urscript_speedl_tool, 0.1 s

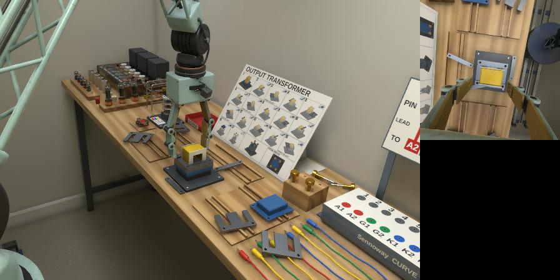R -41 547 1041, 1 100 1, -83 1 -56, 106. Camera 639, 2 45 89, 100 -5 0

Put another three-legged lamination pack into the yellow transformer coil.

speedl(in_tool([0.168, 0.019, -0.022, -0.04, 0.01, 0.16]), a=5)
rq_move(102)
